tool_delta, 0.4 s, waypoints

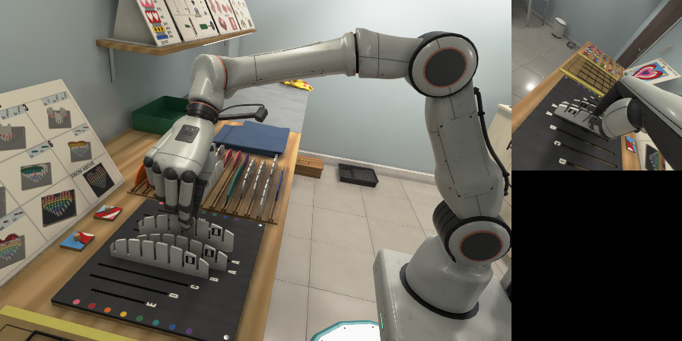R -89 383 505, -2 99 -10, -27 -10 -96, 0, tips 22 57 176, 24 77 178, 9 64 89, -15 61 79, -31 60 72. Base. Camera 1302, 5 46 89, 99 -12 0

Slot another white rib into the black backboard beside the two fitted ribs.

R498496520498500501500t501514495i502486495m500500500r500500500l501500500 B500500500
